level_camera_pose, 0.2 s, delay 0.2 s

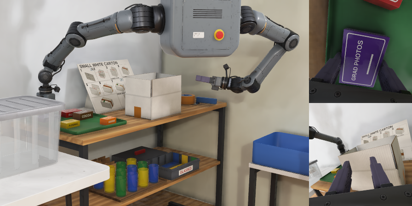R 238 339 2515, -97 -14 20, 17 16 97, 40. L -545 529 2381, 0 100 0, 77 0 -64, 74. Base. Camera 551, 0 19 98, 100 -1 0
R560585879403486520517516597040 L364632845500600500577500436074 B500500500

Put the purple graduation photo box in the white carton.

L375612845502600500583498444070
